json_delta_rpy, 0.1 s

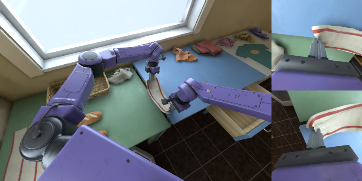R 438 -47 902, 5 7 -100, 65 75 9, 3. L 603 145 902, -6 -7 -100, -65 -76 10, 3. Base. Head 26 54. Camera 116 32 1437, 52 25 -81, 44 -90 0

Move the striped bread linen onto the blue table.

{"right": {"position": {"x": 7.4, "y": -6.0, "z": -1.3}, "grip": 0.00}, "left": {"position": {"x": 6.5, "y": -6.0, "z": -2.2}, "rotation": {"roll": 0.2, "pitch": -0.5, "yaw": 0.0}, "grip": 0.00}}
